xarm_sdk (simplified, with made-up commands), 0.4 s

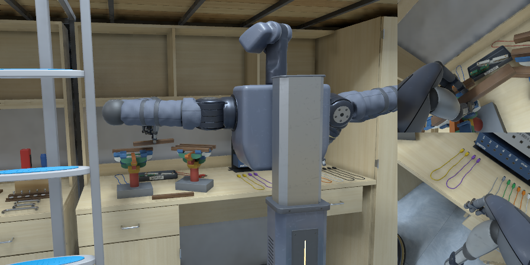R 383 -326 157, -18 21 -96, 96 26 -12, 96, tips 15 -12 123, 21 106 124, 4 106 125, -13 107 122, -28 104 102. L 581 409 267, 17 2 -99, -97 -17 -17, 6, tips 16 -30 125, 16 -59 126, 7 -44 67, -10 -41 60, -21 -41 55. Base. Camera -998 427 478, 98 -15 -11, -15 -99 -2
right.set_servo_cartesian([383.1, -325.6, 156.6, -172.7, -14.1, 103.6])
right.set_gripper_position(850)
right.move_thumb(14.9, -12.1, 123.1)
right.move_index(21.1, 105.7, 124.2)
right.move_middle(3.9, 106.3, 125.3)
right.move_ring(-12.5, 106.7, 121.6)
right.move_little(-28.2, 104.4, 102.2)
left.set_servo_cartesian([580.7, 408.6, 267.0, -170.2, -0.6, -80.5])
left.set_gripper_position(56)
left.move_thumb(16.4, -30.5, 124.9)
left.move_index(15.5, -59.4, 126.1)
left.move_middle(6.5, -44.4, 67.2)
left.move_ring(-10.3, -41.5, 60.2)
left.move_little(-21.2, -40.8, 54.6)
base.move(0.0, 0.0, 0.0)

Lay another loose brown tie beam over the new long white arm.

right.set_servo_cartesian([383.4, -325.7, 156.9, -172.7, -14.1, 103.6])
right.move_thumb(14.9, -12.0, 123.1)
left.set_servo_cartesian([587.5, 496.7, 261.4, -167.6, -0.1, -84.2])
left.set_gripper_position(0)
left.move_thumb(17.2, -37.3, 123.5)
left.move_index(16.0, -53.1, 124.3)
left.move_middle(6.5, -44.4, 67.0)
left.move_ring(-10.5, -41.7, 60.1)
left.move_little(-20.3, -40.0, 55.4)
